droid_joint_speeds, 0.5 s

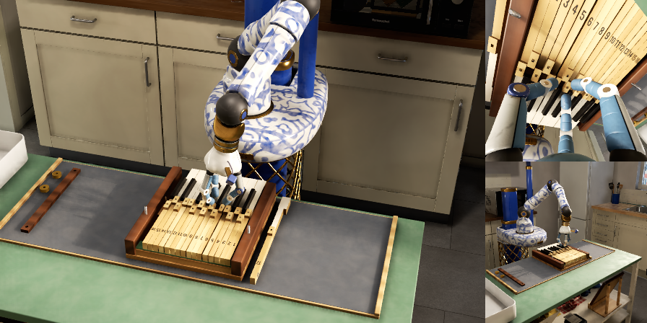R joints -54 43 -57 109 37 48 71, 504 48 116, 5 -14 -99, -2 -99 14, 23, tips 0 -23 146, 15 9 145, -16 9 145. Torso joints 519. Base. Camera 1909 507 1197, -80 -23 -55, -27 96 1

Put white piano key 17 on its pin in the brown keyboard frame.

[-0.43, 0.42, -0.03, -0.43, -0.11, 0.36, 0.69, 0.81, 0.000, -0.013, 0.005, 0.022, 0.012, 0.009, -0.020, 0.013, 0.009, 0.001, 0.000, 0.000, 0.000]
